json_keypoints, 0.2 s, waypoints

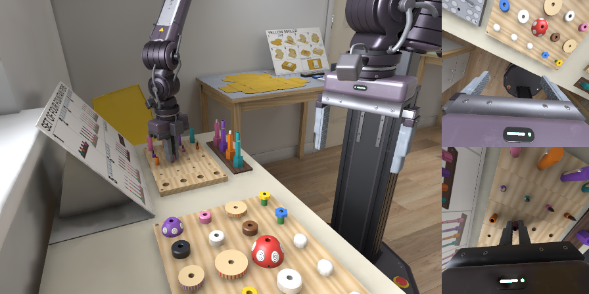R 439 -363 757, 0 0 -100, -100 -9 0, 11. L 420 143 928, 0 0 -100, 0 -100 0, 110. Camera 856 304 1133, -61 -67 -42, -73 69 -3
{"right": {"points": [439.6, -363.2, 876.6, 455.0, -361.9, 756.5, 423.8, -364.8, 756.6]}, "left": {"points": [419.9, 142.8, 1047.5, 419.7, 78.0, 927.4, 419.7, 208.0, 927.7]}}

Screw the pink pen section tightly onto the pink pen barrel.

{"right": {"points": [439.4, -363.1, 876.5, 449.2, -362.4, 756.5, 429.3, -364.2, 756.5]}, "left": {"points": [419.8, 142.9, 1047.6, 419.6, 78.1, 927.5, 419.4, 208.1, 927.7]}}
